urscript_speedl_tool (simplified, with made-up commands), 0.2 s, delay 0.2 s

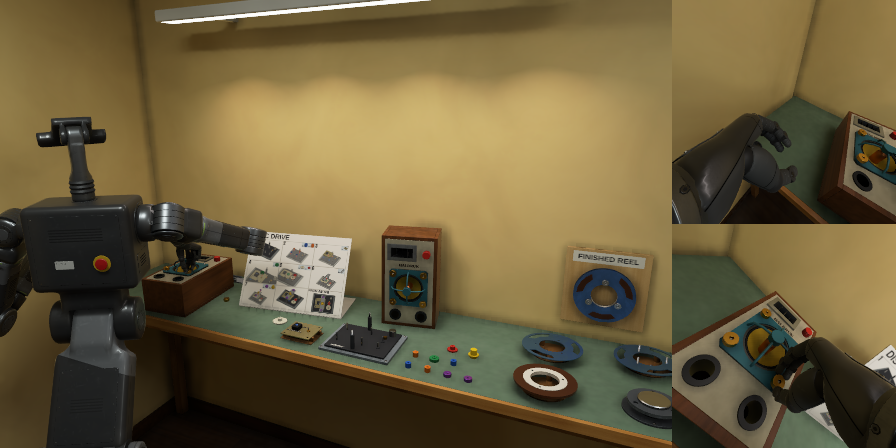R -586 677 1884, 0 100 1, 22 -1 98, 17, tips 14 30 124, 24 63 125, 6 61 126, -10 42 56, -22 42 51. L -887 614 1845, 64 71 30, 42 0 -91, 29, tips 15 -25 124, 24 -68 125, 6 -69 126, -10 -40 66, -21 -39 60. Base. Camera 836, -1 26 96, 100 2 0

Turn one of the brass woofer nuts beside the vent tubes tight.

right: speedl(in_tool([-0.005, -0.002, -0.001, -0.02, -0.02, -1.83]), a=5)
right: rq_move(180)
right: set_thumb([0.001, -0.031, 0.000])
right: set_index([0.000, 0.009, -0.003])
right: set_middle([0.000, 0.034, 0.001])
right: set_ring([0.001, -0.003, 0.009])
right: set_little([-0.004, -0.006, 0.016])
left: speedl(in_tool([0.003, 0.004, 0.000, 0.00, 0.00, 0.00]), a=5)
left: rq_move(177)
left: set_thumb([0.000, 0.000, 0.000])
left: set_index([0.000, 0.000, 0.000])
left: set_middle([0.000, 0.000, 0.000])
left: set_ring([0.000, 0.000, 0.000])
left: set_little([0.000, 0.000, 0.000])
set_base([0.000, 0.000, 0.00])
